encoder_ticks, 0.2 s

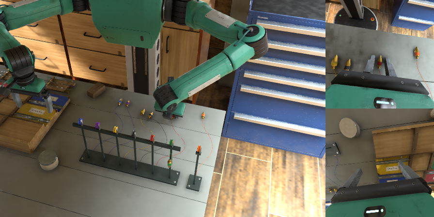R joints 93 33 -84 83 -88 98 -130, 668 -183 139, 0 0 -100, 0 -100 0, 110. L joints 102 49 -118 104 -65 92 43, 467 288 17, -50 5 -86, 10 99 0, 30. Torso joints 516. Camera 1404 437 957, -71 -14 -69, -22 98 2
3108,2426,1094,2996,1042,3164,574,110,3208,2609,708,3236,1305,3092,2541,30,516

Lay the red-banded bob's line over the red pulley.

3108,2426,1094,2996,1042,3164,573,110,3209,2608,708,3235,1303,3093,2542,30,516
